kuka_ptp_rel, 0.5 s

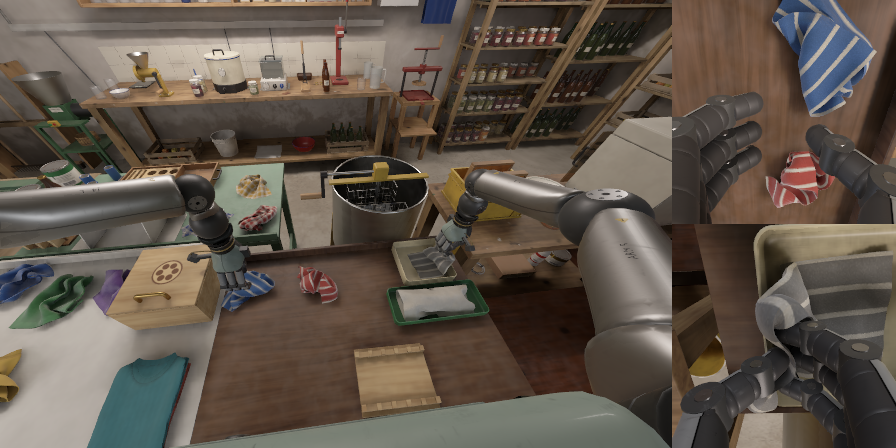R joints 83 45 -113 53 -64 11 10, 599 -481 94, 0 -2 -100, -4 100 -2, 0, tips 0 -5 143, 23 2 145, 0 12 148, -23 0 144. L joints 97 42 -112 104 -72 1 -29, 507 231 186, -1 0 -100, 100 -1 -1, 32, tips 0 26 145, 23 -24 147, 0 -24 146, -23 -24 147. Torso joints 849. Base. Camera 136 -10 776, 68 -7 -73, -11 -99 0

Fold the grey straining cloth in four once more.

R: PTP_REL {A1 -0.63, A2 -0.44, A3 -0.42, A4 -2.42, A5 0.51, A6 1.11, A7 -1.54}
L: GRIP(32.2)
